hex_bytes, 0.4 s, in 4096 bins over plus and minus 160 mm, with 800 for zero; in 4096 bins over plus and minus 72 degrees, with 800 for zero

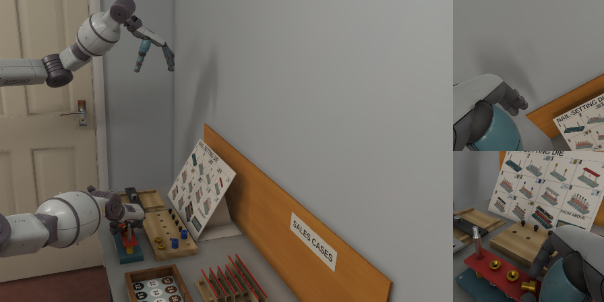R -325 822 1408, -24 90 37, 79 -4 61, 14, tips 25 34 133, 26 82 136, 9 55 93. L -279 300 1807, 0 100 0, -89 0 -45, 119, tips 22 14 152, 30 -130 154, 6 -130 154. Base. Camera 888, 2 34 94, 100 -5 0

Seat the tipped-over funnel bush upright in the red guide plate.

800800800800800800F3B7F58477FC8007B27F4800800800800800800800800800000800800800800800800800800800800800800
